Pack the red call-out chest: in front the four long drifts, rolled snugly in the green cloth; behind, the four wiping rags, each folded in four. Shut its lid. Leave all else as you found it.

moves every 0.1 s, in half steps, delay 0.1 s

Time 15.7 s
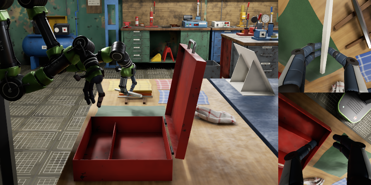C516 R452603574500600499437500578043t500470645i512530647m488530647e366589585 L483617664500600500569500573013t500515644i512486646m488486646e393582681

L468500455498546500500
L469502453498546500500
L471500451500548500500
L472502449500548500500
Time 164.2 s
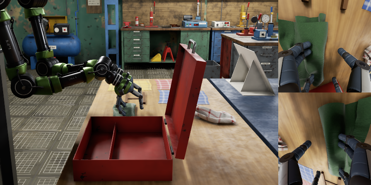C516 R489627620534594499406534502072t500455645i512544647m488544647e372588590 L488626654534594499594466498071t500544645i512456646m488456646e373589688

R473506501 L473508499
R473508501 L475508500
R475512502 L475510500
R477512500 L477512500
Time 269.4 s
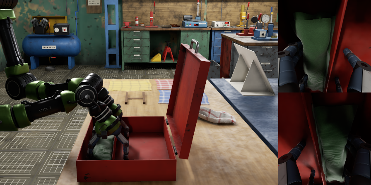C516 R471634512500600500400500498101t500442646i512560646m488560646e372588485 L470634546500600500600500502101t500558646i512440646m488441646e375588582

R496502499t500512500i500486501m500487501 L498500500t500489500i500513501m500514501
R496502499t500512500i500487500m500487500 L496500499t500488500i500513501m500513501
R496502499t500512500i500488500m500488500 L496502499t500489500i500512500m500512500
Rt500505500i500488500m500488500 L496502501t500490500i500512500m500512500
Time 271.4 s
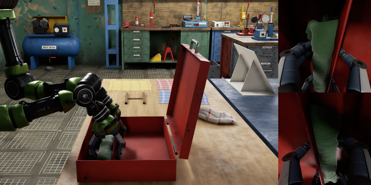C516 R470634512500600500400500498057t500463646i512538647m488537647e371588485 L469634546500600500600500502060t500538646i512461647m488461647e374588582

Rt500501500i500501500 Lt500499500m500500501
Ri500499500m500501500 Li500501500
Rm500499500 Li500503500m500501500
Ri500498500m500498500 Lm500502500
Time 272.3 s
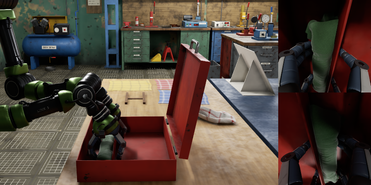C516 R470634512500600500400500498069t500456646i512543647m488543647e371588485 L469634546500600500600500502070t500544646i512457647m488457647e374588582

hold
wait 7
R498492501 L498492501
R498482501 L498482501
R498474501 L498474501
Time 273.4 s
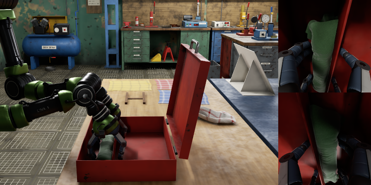C516 R470633512500600500400500498075t500453646i512545647m488545647e371588485 L469633546500600500600500502075t500547645i512455647m488454646e374588582

R498470500 L498470500
R498468500 L498468500
R498466500 L498468500
R498460500 L498460500
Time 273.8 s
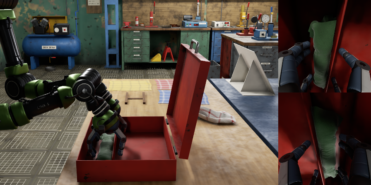C516 R470629512500600500400500498075t500453646i512546647m488545647e371588485 L469629546500600500600500502075t500547645i512455647m488454646e374588582

R498452500 L498452500
R498444500 L498442500
R498440500 L498438500
R498440500 L498440500
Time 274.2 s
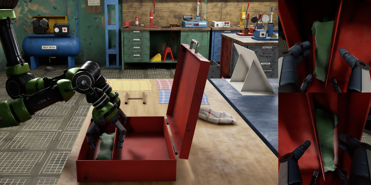C516 R470621512500600500400500498075t500453646i512546647m488545647e372588486 L469621546500600500600500502075t500547645i512455647m488454646e375588581

R498446501 L498446501
R498460501 L498460501
R498476501
hold
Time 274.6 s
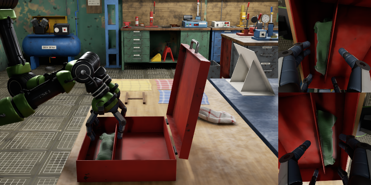C516 R470613512500600500400500498075t500453646i512546647m488545647e375588486 L469613546500600500600500502075t500547645i512455647m488454646e377587580

hold
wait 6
R498498501t500501500 L498498501t500499500i500501500m500501500
R496492507t500509500i500491500m500491500 L495492511t500491500i500509500m500509500
R493486513t500512500i500489500m500489500 L490486522t500488500i500512500m500512500
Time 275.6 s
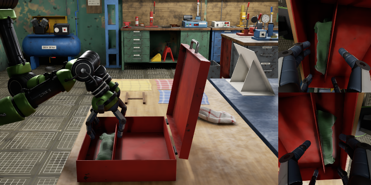C516 R470612512500600500400500498074t500454646i512545647m488545647e375587487 L469612546500600500600500502075t500546645i512455647m488454646e378587580

R486476521500502500500t500512500i500489500m500489500 L482476539500502500500t500488500i500512500m500512500
R481470524500504500500t500512500i500488500m500488500 L475470549t500488500i500512500m500512500
R475466525t500505499i500496499m500496499 L468466552500504500500t500496499i500503499m500503499
R470466519500504500500t500516496i500487497m500487497 L463466546t500485496i500512497m500512498
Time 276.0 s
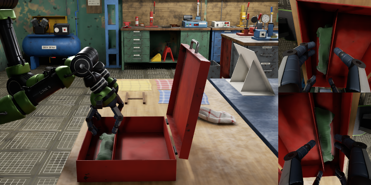C516 R468609515500600500400500499046t500469646i512532647m488532647e376587487 L466609552500600500600500501046t500532646i512469647m488469647e376587582

R464466511t500502500i500498500m500498500 L461468533t500498500i500501500m500501500
R460468502t500512497i500490498m500490498 L459470525t500488497i500510498m500509498
R454472492t500496502i500501501m500501501 L457472516t500503502i500499501m500500501
R448474485 L453472513t500493499i500506499m500506499
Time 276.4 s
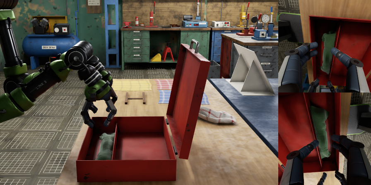C516 R463604517500600500400500501029t500478644i512524645m488524645e374588488 L460604557500600499600500500030t500523643i512476645m488475645e372588584

R442474475 L450474510t500505502i500497501m500498501
R438476468 L450476510t500504501m500498501
R442480467t500499500 L455480507
R452486469 L464484505
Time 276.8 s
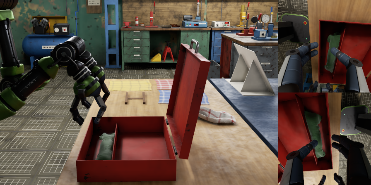C516 R454600513500600500400500501036t500473646i512526646m488526646e369589486 L453600559500600500600500500034t500526645i512475646m488475646e367589586

R470490480 L477490502
L487496501500502500500
hold
hold
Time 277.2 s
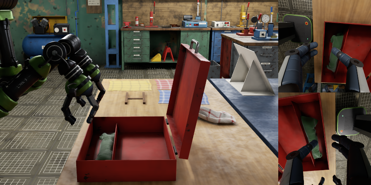C516 R449598510500600500400500501037t500473646i512526646m488526646e364589483 L449598560500600500600500499036t500527645i512474646m488474647e364589587

hold
hold
B500501500
B500504500
B501509500
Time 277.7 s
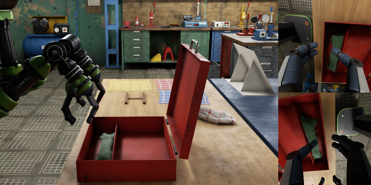C516 R449598510500600500400500501037t500473646i512526646m488526646e364589484 L449598560500600500600500499036t500527645i512474646m488474647e364590587

B502514500
B503519500
B503524500
B503529501
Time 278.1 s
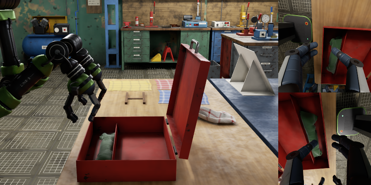C516 R450598516500600500400500501037t500473646i512526646m488526646e365589489 L450598566500600500600500499036t500527645i512474646m488474647e365590592

B504533501
B505538500
B505542500
B505546501
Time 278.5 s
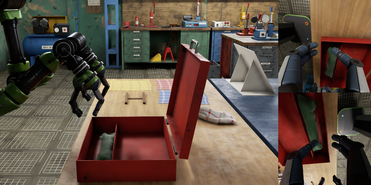C516 R452598530500600500400500501037t500473646i512526646m488526646e367589502 L452598580500600500600500499036t500527645i512474646m488474647e367590606

B506549501
B507553500
B507557500
B507560501
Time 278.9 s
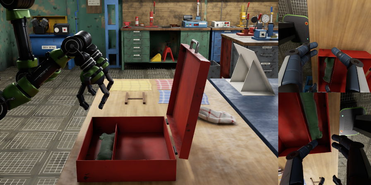C516 R455598552500600500400500500037t500473646i512526646m488526646e369589522 L455598602500600500600500499036t500527645i512474646m488474647e369590626

B508563501
B508566501
B508568501
B508570501
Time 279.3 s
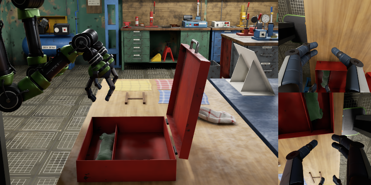C516 R458598579500600500400500500037t500473646i512526646m488526646e373589549 L458598629500600500600500499036t500527645i512474646m488474647e373590652

B509572501
B509574501
B509575501
B509576501
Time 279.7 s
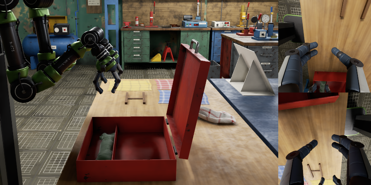C516 R462598609500600500400500500037t500473646i512526646m488526646e377589579 L462598659500600500600500500036t500527645i512474646m488474647e376590682

B509576501
B509576501
B509576501
B510577501
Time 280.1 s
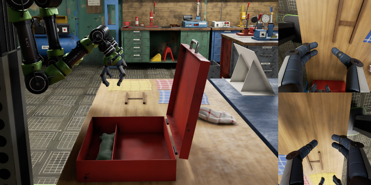C516 R466598642500600500400500500037t500473646i512526646m488526646e381589610 L466599692500600500600500500036t500527645i512474646m488474647e380590714

B510576501
B509574501
B509573501
B509571501
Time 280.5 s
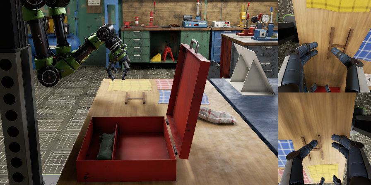C516 R470598674500600500400500499037t500473646i512526646m488526646e385589642 L470599724500600499600500500036t500527645i512474646m488474647e384590746

B508570501
B508567501
B508565500
B508561500
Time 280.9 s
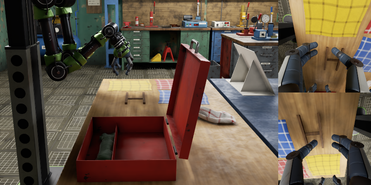C516 R474598703500600500400500499037t500473646i512526646m488526646e389589672 L473598753500600499600500500036t500527645i512474646m488474647e387590775

B507559501
B506555501
B506552501
B506548500
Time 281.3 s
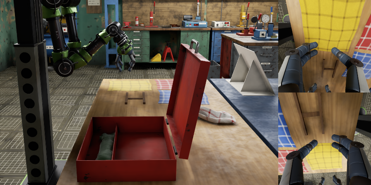C516 R477598727500600500400500499037t500473646i512526646m488526646e392589696 L476599777500600499600500501036t500527645i512474646m488474647e390590800

B506545500
B505540500
B504536501
B504531501
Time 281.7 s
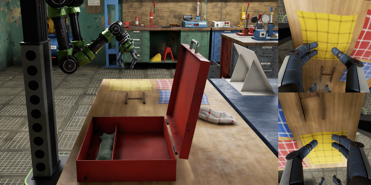C516 R479598746500600500400500499037t500473646i512526646m488526646e394589715 L478599795500600499600500501036t500527645i512474646m488474647e392590819

B503526500
B503521500
B502517500
B502513501
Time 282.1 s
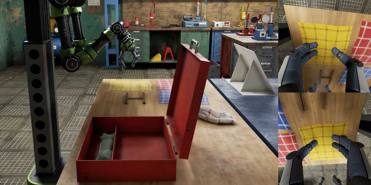C516 R480598756500600500400500499037t500473646i512526646m488526646e395589727 L479599806500600499600500501036t500527645i512474646m488474647e393590830

B501507500
hold
hold
R499512496 L497512497
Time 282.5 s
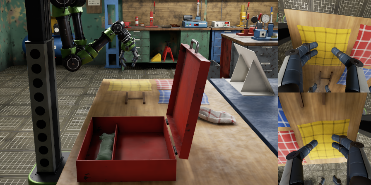C516 R480598759500600500400500499037t500473646i512526646m488526646e396589730 L480599809500600499600500501036t500527645i512474646m488474647e394590834

R500528500 L498526499
R501550504 L498550506500498500500
R502568507500498500500 L500566506
R502578507 L500578508
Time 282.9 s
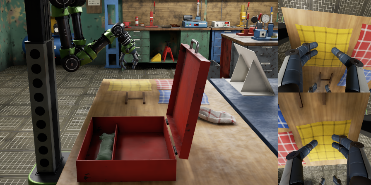C516 R481603758500600500400500499037t500473646i512526646m488526646e394590730 L480603808500600500600500501036t500527645i512474646m488474647e392590834

R503584505 L499582504500498500500
R501584502501498498500 L499584504
R501584502 L499584502501498498500
R499586502501498498500 L498584501501498498500
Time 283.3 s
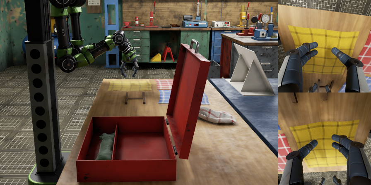C516 R481617759500600500400500497037t500473646i512527646m488526646e390590728 L480617809500600500600500502036t500527645i512474646m488474647e387590837

R499582502 L498582501
R498572501 L498572501500498500500
R498556499 L498556501
R498534499 L498534499
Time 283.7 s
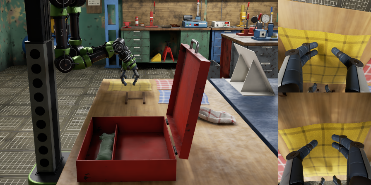C516 R482630760500600500400500497037t500473646i512527646m488526646e386590726 L480630810500600500600500503036t500527645i512474646m488474647e383590838

L498516499
hold
hold
hold
R498500499 L498500499
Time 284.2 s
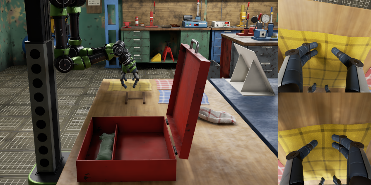C516 R482633760500600500400500497037t500473646i512527646m488526646e385590726 L480633810500600500600500504036t500527645i512474646m488474647e382590838

R500502500 L498502499
R498506499 L498506499
R498508501 L498508501
R498510501 L498510501
R498510501 L498510501
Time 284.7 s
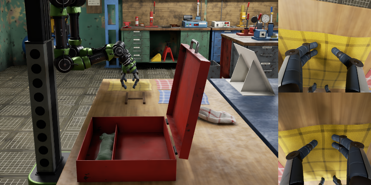C516 R482634760500600500400500497037t500473646i512527646m488526646e385590726 L480634810500600500600500504036t500527645i512474646m488474647e382590838

R498510499 L498510499
R498508499
hold
L500506500
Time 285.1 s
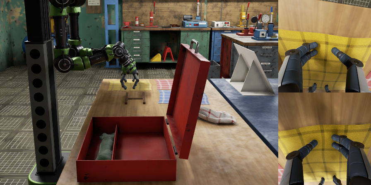C516 R482635760500600500400500497036t500473646i512526646m488526646e385590726 L480635810500600500600500504036t500527645i512474646m488474646e382590838

Li500499501
Ri500500501
Rm500501501 Lt500501501
Lm500499501
Rt500505500i500496501m500496501 Lt500496500i500504500m500504500
Lt500495500
Rt500505500i500496500m500496500 Lt500495500i500505500m500505500
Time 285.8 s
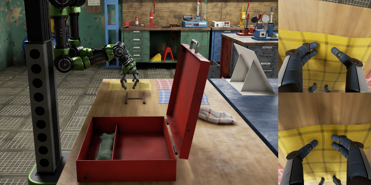C516 R481635760500600500400500497033t500475646i512525646m488525646e385590726 L480635810500600500600500504034t500526645i512475646m488475647e382590838

Rt500505500i500495500m500495500 Lt500495500i500504500m500505500
Rt500505500i500495500m500495500 Lt500495500i500504500
Rt500505500 Lt500495500i500504500m500505500
Rt500505500i500496500m500496500 Lt500495500i500504500m500504500
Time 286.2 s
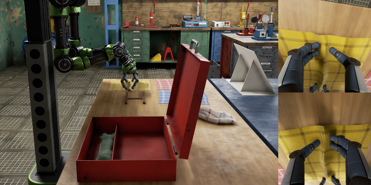C516 R482635760500600500400500497023t500480646i512521646m488520646e385590726 L480635810500600500600500504024t500520645i512479646m488479646e382590838

Rt500505500i500496500m500496500 Lt500496500i500504500m500504500
Rt500505500i500496501m500496501 Lt500496500i500504500m500504500
Rt500505500i500496501m500496501 Lt500496500i500504500m500504500
Rt500506500i500496501m500496501 Lt500496500m500504500
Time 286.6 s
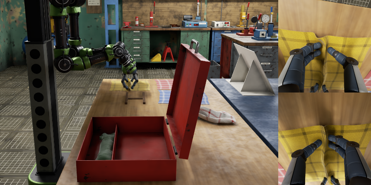C516 R482635760501600500400501497014t500485646i512517646m488516646e385590726 L480635810500600500600500504014t500515645i512484646m488484646e382590838

Rt500505500i500495500m500495500 Lt500496501i500504501m500504501
Rt500506500i500495500m500495500 Lt500496501m500504501
Rt500506500i500495500m500495500 Lt500496500i500504500m500504500
Rt500506500i500496500m500495500 Lt500495500i500505500m500505500
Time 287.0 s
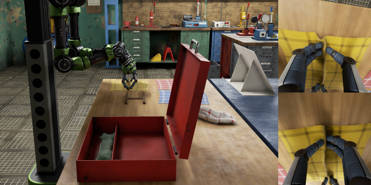C516 R482635760501600500400501497003t500491646i512511646m488511646e385590726 L480635810500600500600500504006t500511646i512487647m488488647e382590838

Rt500506500i500495500m500495500 Lt500495500i500505500m500505500
Rt500506499i500495500m500494500 Lt500496500i500504500m500505500
Rt500502499i500494500 Lt500501500i500505500m500505500
Rt500507497i500495498m500495498 Li500506500m500506500
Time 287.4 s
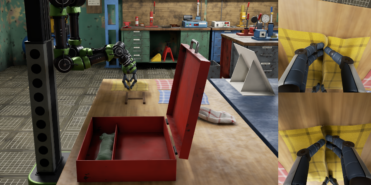C516 R482634760501600500400501497000t500493647i512510648m488509648e385590726 L480634810500600500600500504000t500508646i512491647m488492647e382590838

Rt500514494i500491496m500490496 Lt500500499m500502499
Rt500520490i500487494m500487494 Li500506499
Rt500521489i500485493m500485493 Lt500496498i500503498m500504498
Lt500490496i500507497m500509497
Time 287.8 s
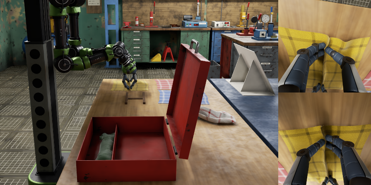C516 R482634760501600500400501497000t500493647i512510647m488509648e385590726 L480635810500600500600500504000t500510646i512495647m488493647e382590838

Lt500485493i500511495m500514495
Lt500483492i500513494m500514494
hold
hold
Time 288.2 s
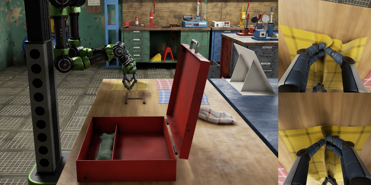C516 R482634760501600500400501497000t500493647i512510647m488509647e385590726 L480635809500600500600500504000t500509645i512495646m488495647e382590838

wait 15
R498502499 L498498499
R498492499 L498488499
R501476498 L500474500
R501460498 L502460501
R504450499 L504452501
R506448500 L508448500
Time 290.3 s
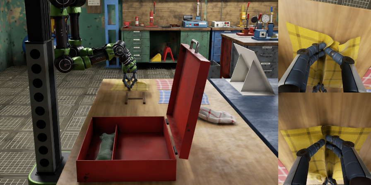C516 R482632760500600500400500497000t500493647i512510647m488508647e386590726 L480632810500600500600500504000t500508645i512495646m488495647e383590838

R512450501 L512448501
R515450500 L516450500
R516452500 L518452501
R518450501 L519450499
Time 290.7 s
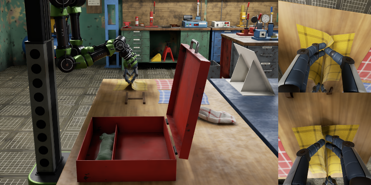C516 R484624760500600500400500497000t500493647i512510647m488508647e389590727 L482624810500600500600500504000t500508645i512495646m488495647e386590837

R520452501 L518450501
R520452501 L518452501
R521452500 L520452501
R521452500 L521452500
